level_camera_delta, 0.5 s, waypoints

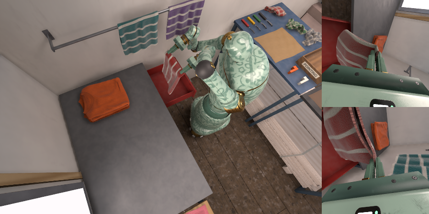R 69 933 794, -76 53 -38, -47 -85 -23, 5. L 152 933 626, -75 54 -37, -49 -84 -24, 6. Base. Camera 1996, 1 93 37, 100 -1 0

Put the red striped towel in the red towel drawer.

R538642546520500459498 L540640545520500460498 B500500500
